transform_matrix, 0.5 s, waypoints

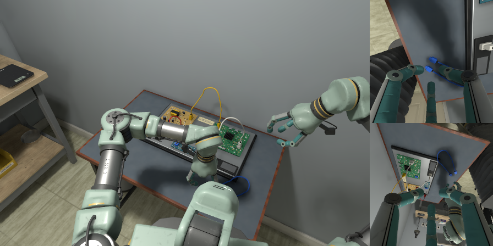R 479 -221 1170, 19 46 -87, -81 57 12, 36, tips 0 -26 146, 23 13 146, -22 13 147. L 401 2 958, 0 0 -100, 100 -6 0, 36, tips 0 26 146, 22 -13 146, -23 -13 146. Base. Camera -92 7 1744, 70 9 -71, 14 -99 1
right matrix: -0.549 -0.815 0.186 0.479 -0.687 0.567 0.455 -0.221 -0.476 0.122 -0.871 1.170; gripper: 0.036; thumb: 0.000 -0.026 0.146; index: 0.023 0.013 0.146; middle: -0.022 0.013 0.147
left matrix: 0.059 0.998 0.004 0.401 0.998 -0.059 0.000 0.002 0.000 0.004 -1.000 0.958; gripper: 0.036; thumb: 0.000 0.026 0.146; index: 0.022 -0.013 0.146; middle: -0.023 -0.013 0.146
base: 0.000 0.000 0.000

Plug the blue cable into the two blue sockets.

right matrix: -0.306 -0.928 0.211 0.468 -0.760 0.372 0.533 -0.238 -0.573 0.003 -0.820 1.178; gripper: 0.037; index: 0.023 0.013 0.147
left matrix: 0.196 0.981 0.003 0.391 0.981 -0.196 0.000 -0.004 0.001 0.003 -1.000 0.907; gripper: 0.037
